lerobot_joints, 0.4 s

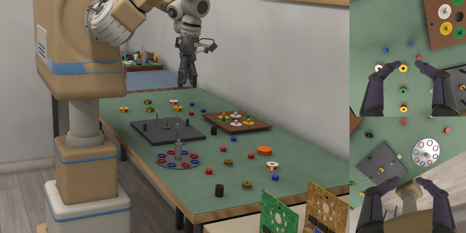R joints 140 21 -127 128 -44 32 -40, 279 -167 227, -11 8 -99, -59 -81 0, 35, tips 0 -26 146, 0 26 147. L joints 110 18 -127 83 -54 14 -125, 502 211 125, 18 -5 -98, -20 -98 1, 30, tips 0 24 146, 0 -23 147. Torso joints 558. Base. Camera -310 -1436 543, 39 87 -30, 92 -40 3
{"right_j1.pos": 140.3, "right_j2.pos": 21.2, "right_j3.pos": -126.9, "right_j4.pos": 127.8, "right_j5.pos": -43.8, "right_j6.pos": 32.1, "right_j7.pos": -39.8, "right_grip.pos": 28, "right_thumb_x.pos": 0.0, "right_thumb_y.pos": -26.1, "right_thumb_z.pos": 146.2, "right_index_x.pos": 0.0, "right_index_y.pos": 25.9, "right_index_z.pos": 146.5, "left_j1.pos": 110.2, "left_j2.pos": 17.7, "left_j3.pos": -127.4, "left_j4.pos": 82.7, "left_j5.pos": -54.1, "left_j6.pos": 13.8, "left_j7.pos": -124.8, "left_grip.pos": 24, "left_thumb_x.pos": 0.0, "left_thumb_y.pos": 23.9, "left_thumb_z.pos": 145.7, "left_index_x.pos": 0.0, "left_index_y.pos": -22.9, "left_index_z.pos": 146.6, "t1.pos": 557.7, "forward.pos": 0.0, "left.pos": 0.0, "turn_left.pos": 0.0}

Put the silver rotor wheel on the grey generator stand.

{"right_j1.pos": 122.6, "right_j2.pos": 33.9, "right_j3.pos": -125.3, "right_j4.pos": 134.7, "right_j5.pos": -54.2, "right_j6.pos": 15.8, "right_j7.pos": -51.4, "right_grip.pos": 28, "right_thumb_x.pos": 0.0, "right_thumb_y.pos": -26.3, "right_thumb_z.pos": 146.2, "right_index_x.pos": 0.0, "right_index_y.pos": 26.1, "right_index_z.pos": 146.7, "left_j1.pos": 98.8, "left_j2.pos": 11.0, "left_j3.pos": -130.8, "left_j4.pos": 68.7, "left_j5.pos": -44.8, "left_j6.pos": 9.6, "left_j7.pos": -131.2, "left_grip.pos": 24, "left_thumb_x.pos": 0.0, "left_thumb_y.pos": 24.1, "left_thumb_z.pos": 145.8, "left_index_x.pos": 0.0, "left_index_y.pos": -23.2, "left_index_z.pos": 146.7, "t1.pos": 558.8, "forward.pos": 0.0, "left.pos": 0.0, "turn_left.pos": 0.0}
